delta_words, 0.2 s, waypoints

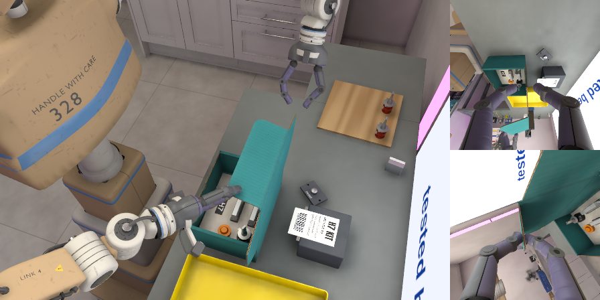R -35 694 407, 80 29 52, -43 89 16, 0, tips 0 -10 146, 0 4 146. L 132 725 685, -19 88 -43, 93 3 -35, 27, tips 0 22 146, 0 -21 146. Base. Camera 985, -6 80 60, 100 7 0

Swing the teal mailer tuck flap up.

R left 1 down 20 tipnear 4 tipright 9t500517492i500479487 L right 0 tipaway 0 open 1t500500500i500499500 B500500500
